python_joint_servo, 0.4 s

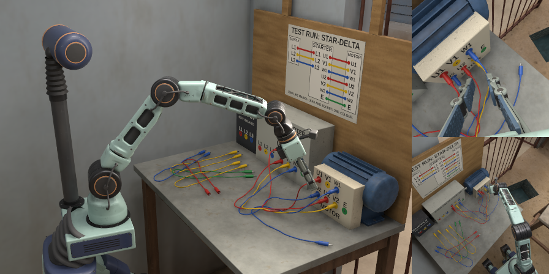R joints 5 32 -20 76 16 46 -9, 688 -208 162, 45 -14 -88, -31 -95 -1, 29. Torso joints 214. Base. Camera -121 -1508 949, 29 87 -38, 95 -32 -1
arm.servo_j([0.087, 0.561, -0.344, 1.328, 0.280, 0.805, -0.161])
arm.gripper.move(0.029)
torso.move(0.214)
base.move(0.000, 0.000, 0.000)

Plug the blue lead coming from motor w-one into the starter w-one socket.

arm.servo_j([0.175, 0.643, -0.388, 1.339, 0.307, 0.711, -0.105])
